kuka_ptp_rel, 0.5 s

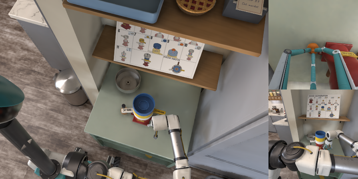R joints 109 97 -102 117 -99 71 140, 465 -436 29, 26 1 -97, 45 88 12, 13, tips 0 -15 198, 10 5 197, -10 6 197. Torso joints 193. Base. Camera 84 -379 1474, 37 9 -93, 23 -97 0

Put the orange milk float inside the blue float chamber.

PTP_REL {A1 -0.28, A2 -0.63, A3 0.65, A4 -0.76, A5 1.87, A6 4.09, A7 -0.61}
GRIP(0.0)
SET_thumb({thumb_x 0.0, thumb_y -0.7, thumb_z 1.1})
SET_index({index_x 1.6, index_y 1.5, index_z 1.5})
SET_middle({middle_x -2.6, middle_y 1.2, middle_z 1.4})
